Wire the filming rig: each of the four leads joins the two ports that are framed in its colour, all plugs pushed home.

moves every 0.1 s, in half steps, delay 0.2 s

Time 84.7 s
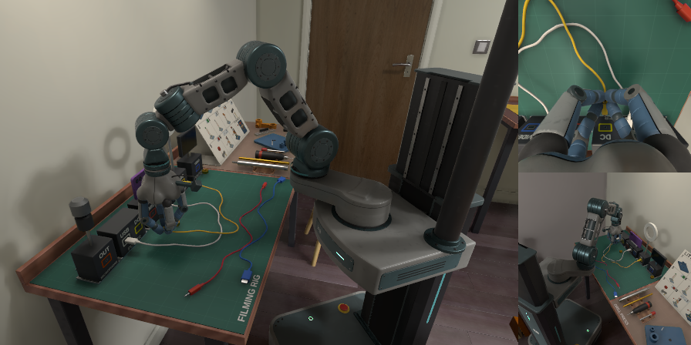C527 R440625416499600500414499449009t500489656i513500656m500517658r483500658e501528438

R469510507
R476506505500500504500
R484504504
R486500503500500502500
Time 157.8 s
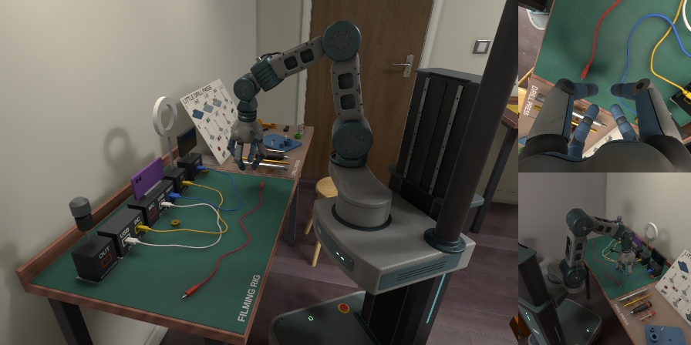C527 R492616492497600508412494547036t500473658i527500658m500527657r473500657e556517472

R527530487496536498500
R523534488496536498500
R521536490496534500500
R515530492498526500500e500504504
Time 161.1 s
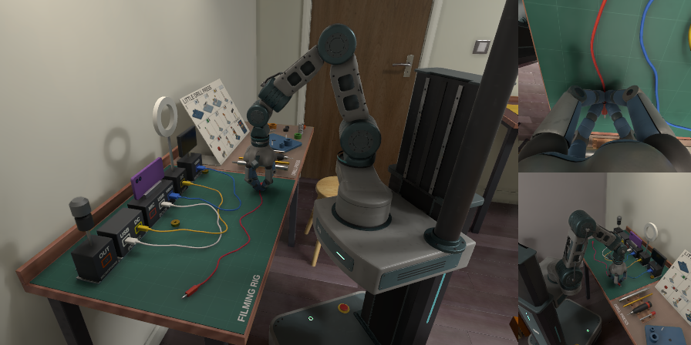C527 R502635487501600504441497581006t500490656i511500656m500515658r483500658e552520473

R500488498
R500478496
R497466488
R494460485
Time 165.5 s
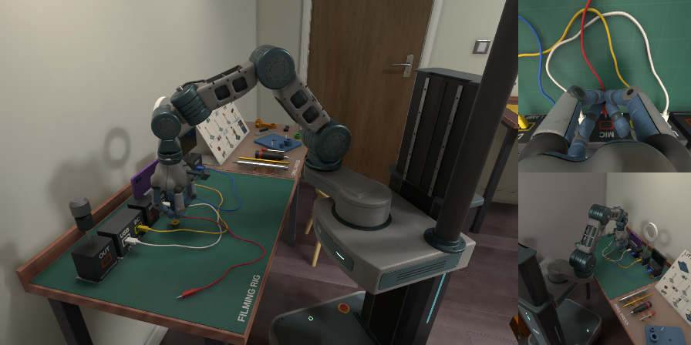C527 R441626433497600501412498453006t500490656i511500656m500515658r483500658e506532451

R484500502
R486500503
R488500503
R488500503t500501500i498500499m500495497r506500497
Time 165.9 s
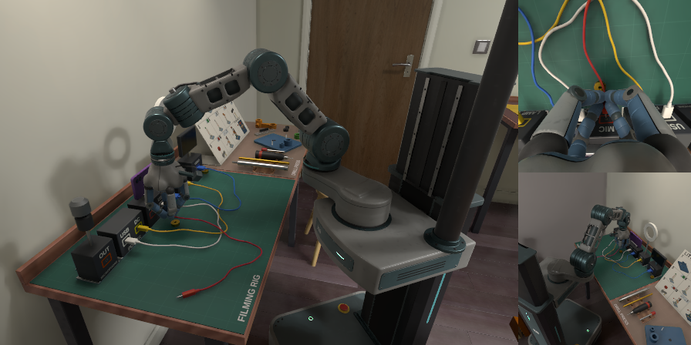C527 R437626434497600501411498454005t500490656i511500656m500514658r484500658e503533450

R492500501
Rt500503499i495500498m500491496r510500496
Ri494500497
hold
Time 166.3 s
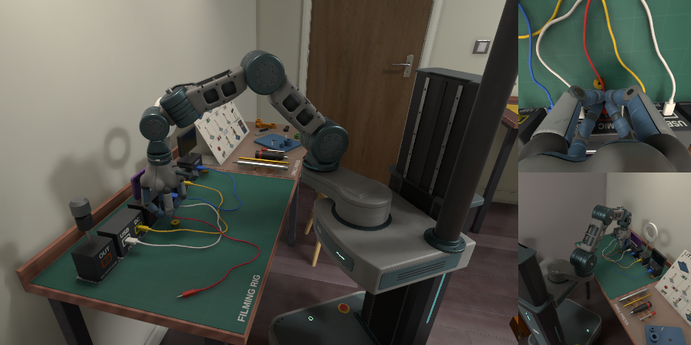C527 R435627435497600501411498454005t500489656i511500656m500514657r484500658e502534450

R498500500500500502500
R496500500501500506500
R494500501503500508500
hold
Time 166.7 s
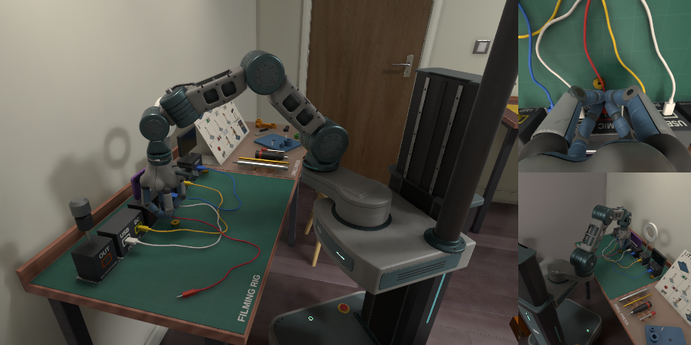C527 R435627435496600502411497454005t500490656i511500656m500514657r484500658e503534450

hold
R498500500m500492496
R500500500t500499499i499500498m500496497r505500496
R500502500501500506500t500493500i506500500m500503499r498500498
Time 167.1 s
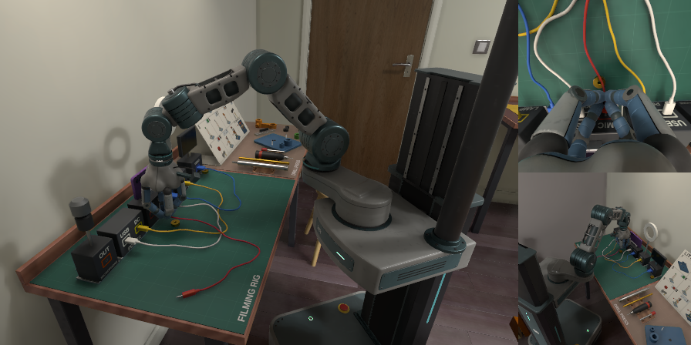C527 R435627435494600503412496454005t500490656i511500656m500513657r484500658e503533450

R498504500503498512500t500488501i511500501m500508500r494500499
R498506500504496520500m500509501r494500500
R500508500507496525500m500508501
R502508502509496527500m500504500
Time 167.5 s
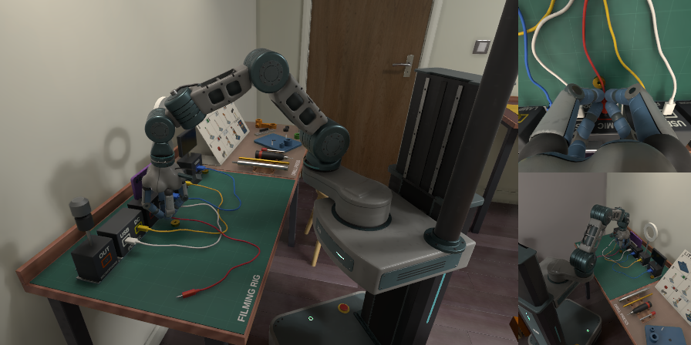C527 R435627435488599504412491453017t500481657i518500657m500518657r481500657e506532449

R502508500509494527500m500501500
R500508500507494523500
R500504502504496516500t500505500i496500500m500495500r505500500
R498502500503500508500
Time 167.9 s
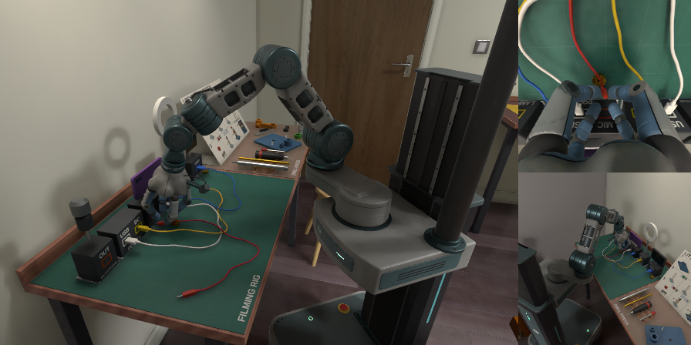C527 R434629435469595508417477449026t500478657i522500657m500523658r477500657e513530449

R496502500i496500500m500495500r505500500
R498502500500500500500t500505500i495500500m500495500r505500500
Rt500505500m500495500r505500500
Rt500505500i495500500m500495500r505500500
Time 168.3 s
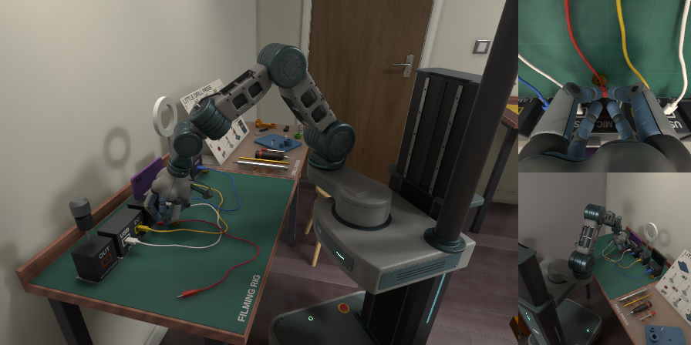C527 R434630435464593510419474448017t500482657i518500657m500518658r482500658e514530448

Rt500505500i495500500m500494500r505500500
Rt500505500i495500500m500495500r505500500
Rt500505500i495500500m500494500r506500500
Rt500506500i494500500m500494500r506500500
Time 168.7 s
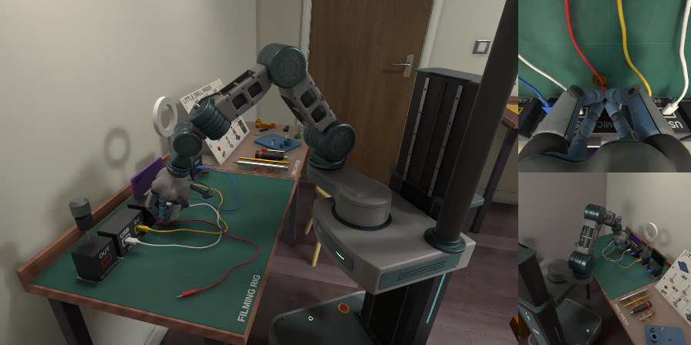C527 R434630435464593509419474448005t500488658i513500658m500513658r487500658e514530448

Ri493500499m500494499r507500499
Rt500505498i494500498m500493497r507500497
Rt500507497i492500496m500491496r510500496
Rr509500496
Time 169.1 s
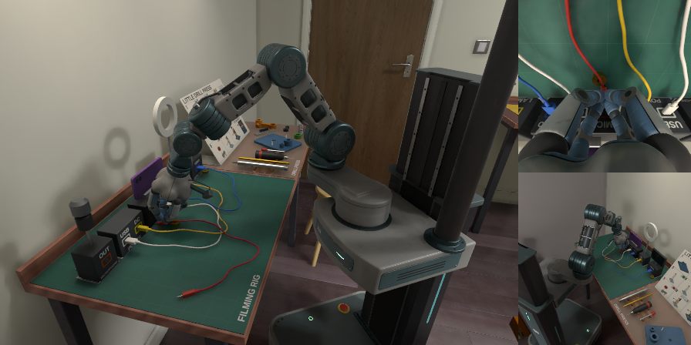C527 R434630435464593509419474448001t500490660i511500659m500511660r489500660e514530448

R498498500t500507497i492500496m500491496r510500496
R494498501t500506497i493500497m500492497r508500496
R490500501m500492496
R488500501t500505497m500493496r507500496
R488500503i493500497e496510502
R490500503i493500496m500492496r508500496
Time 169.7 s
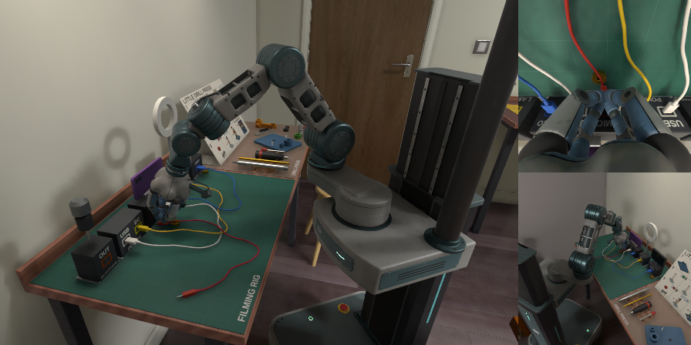C527 R432630435464593509419474448001t500490660i512500659m500510660r489500660e513530448

R492500503t500506497i492500496m500491496r509500496
Rr509500495
R498500500t500506496m500491495
hold
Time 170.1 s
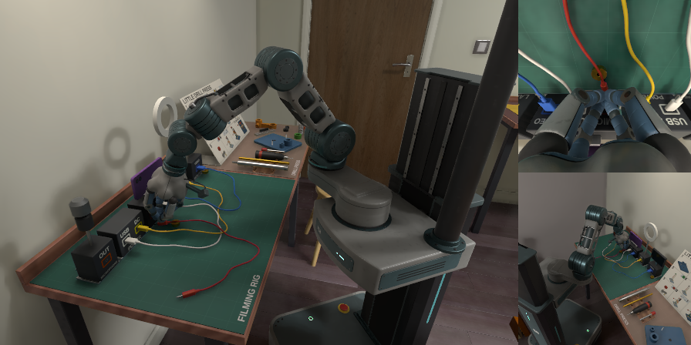C527 R430630436464593509419474448001t500490659i511500659m500510660r489500660e512531448

hold
R494500501i492500496
R490500503r508500496
Rt500505497i493500496
Rm500492496
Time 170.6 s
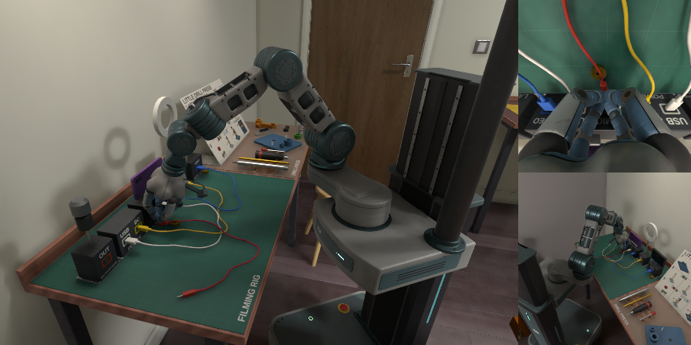C527 R430630436464593509419474448001t500490658i511500659m500510659r489500659e511532448

Rr507500496
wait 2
R494500501
R498500500t500504497m500493496r506500496
hold
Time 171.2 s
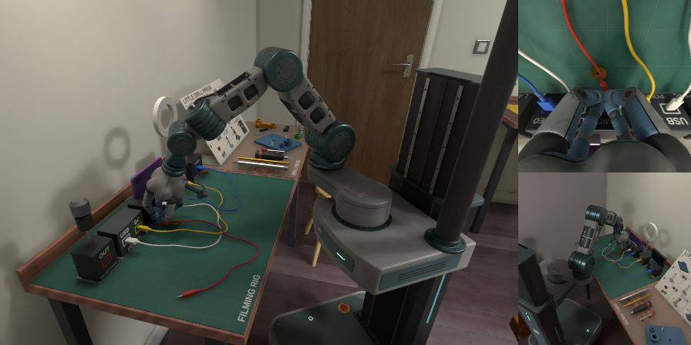C527 R430630436463592510419473448001t500490658i511500659m500510659r489500659e512532448

hold
R498500502i494500496
Rt500504498m500493496
Rm500494496r506500496
R504496500497500494500t500498499i500500498m500500498r499500498
R510492499497500488500t500487500i511500499m500512499r487500499
R518486496496500480500t500480500i518500500m500519500r480500500
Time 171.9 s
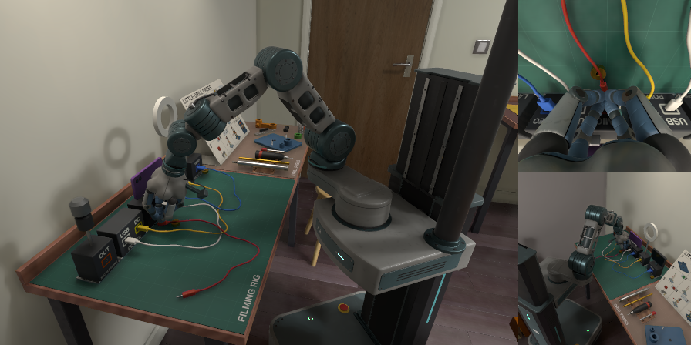C527 R430630436464593509419474448002t500489657i511500658m500511658r489500658e512531448

R526484495493500475500m500518500
R529482493493500473500t500491500m500511500r490500500
R528482497493500475500t500498500i504500500m500504500
R522486496494498479500i501500500r500500499
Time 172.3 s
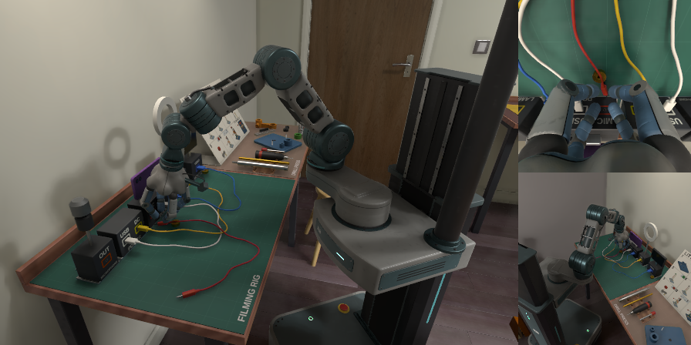C527 R435627435478597506416484449037t500471657i527500658m500527658r471500658e510530450

R516490498496500484500t500501500i499500500m500499500r501500500
Rt500501500
R502498500500500498500t500501500r501500500
Rt500501500r501500500
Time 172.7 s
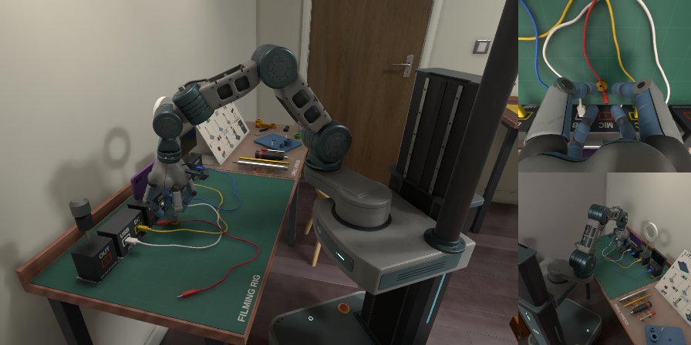C527 R440624434491600503414494449039t500470657i529500658m500529658r470500657e509530451

Rr501500500
R500500500500498500500t500505500i495500500m500495500r505500500
R504502500500494498500
R510506503500488498500t500505500i494500500m500494500r505500500
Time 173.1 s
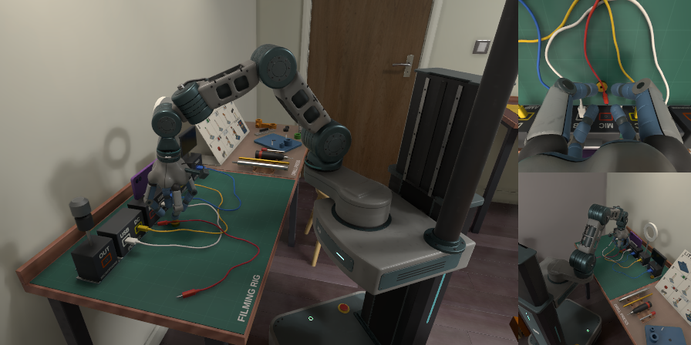C527 R440624434491600502415494448036t500472657i528500658m500528658r472500657e509530451

R517508504500478496500t500502500i498500500m500498500
R521508506499470494500t500503499i494500498m500494498r505500498
R523508508499468494500t500502500i498500500m500498500r503500500
R523510510499466494500t500503499i494500498m500494498r505500498
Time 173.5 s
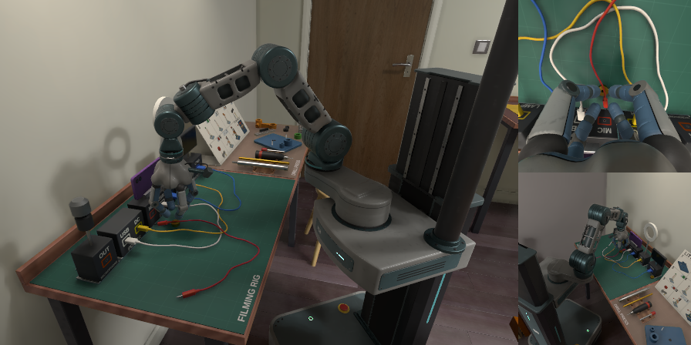C527 R443625435494600501423496436026t500477657i522500657m500523657r477500657e510530452

R523510508499466494500t500506498i490500496m500490496r509500496
R521512506499468494500t500501499i498500499m500498499r502500499
R519514504499474494500t500499501i504500502m500503502r497500502
R515518504502482496500m500506503r495500503
